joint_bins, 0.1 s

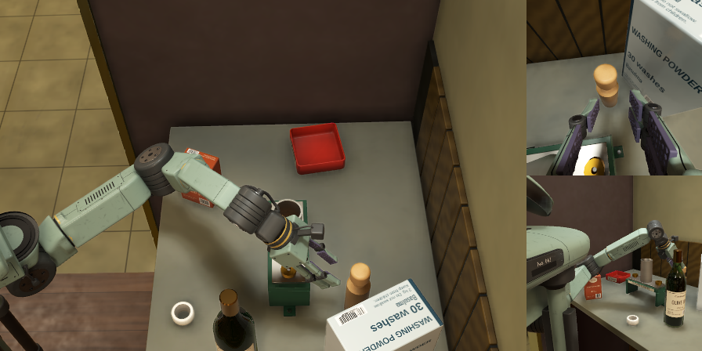R joints -5 98 61 88 108 90 -39, 744 -412 194, 47 -41 -78, -67 -75 -1, 42. Torso joints 602. Base. Camera 300 -946 1442, 30 52 -80, 84 -55 -4

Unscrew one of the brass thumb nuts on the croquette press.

129 129 126 121 118 134 142 90 128 128 128 128
